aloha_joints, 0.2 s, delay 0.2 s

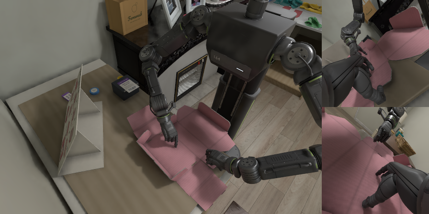R joints 40 37 -73 100 63 -47 -23, 414 -34 22, 0 0 -100, 22 98 0, 51, tips 12 -4 105, 12 81 106, 5 38 53, -9 36 47, -18 35 43. L joints 37 61 -75 101 118 -41 -87, 365 174 25, 0 -24 -97, 1 97 -24, 29, tips 14 -9 92, 13 -66 91, 5 -37 63, -8 -34 56, -17 -32 50. Torso joints 772. Base. Camera 824 305 824, -48 -48 -73, -73 69 2
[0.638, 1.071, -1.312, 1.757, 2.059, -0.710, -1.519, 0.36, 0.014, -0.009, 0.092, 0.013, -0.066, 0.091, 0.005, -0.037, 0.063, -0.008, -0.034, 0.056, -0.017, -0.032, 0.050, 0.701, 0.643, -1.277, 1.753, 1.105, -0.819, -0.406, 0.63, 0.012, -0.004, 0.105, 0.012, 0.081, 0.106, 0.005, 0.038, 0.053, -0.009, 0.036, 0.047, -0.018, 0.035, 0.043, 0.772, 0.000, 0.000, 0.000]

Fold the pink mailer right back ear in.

[0.668, 1.086, -1.301, 1.838, 2.082, -0.703, -1.461, 0.14, 0.015, -0.018, 0.089, 0.013, -0.066, 0.091, 0.006, -0.037, 0.062, -0.008, -0.034, 0.056, -0.017, -0.032, 0.050, 0.694, 0.637, -1.284, 1.728, 1.106, -0.810, -0.420, 0.42, 0.012, 0.003, 0.105, 0.012, 0.076, 0.107, 0.005, 0.038, 0.053, -0.009, 0.035, 0.047, -0.018, 0.035, 0.043, 0.771, 0.000, 0.000, 0.000]
